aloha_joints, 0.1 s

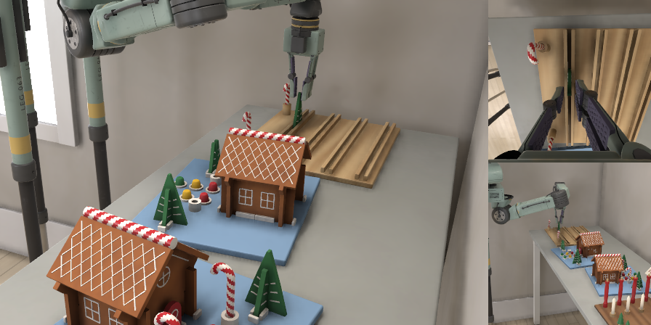R joints 28 107 -86 107 -72 89 -10, 646 220 104, 0 0 -100, 100 -2 0, 20. Torso joints 619. Base. Camera 1005 -1017 474, -34 85 -40, 92 39 3
[0.482, 1.873, -1.500, 1.860, -1.264, 1.551, -0.167, 0.17, 0.619, 0.000, 0.000, 0.000]

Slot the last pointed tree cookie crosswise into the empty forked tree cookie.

[0.483, 1.865, -1.510, 1.868, -1.275, 1.541, -0.164, 0.17, 0.619, 0.000, 0.000, 0.000]
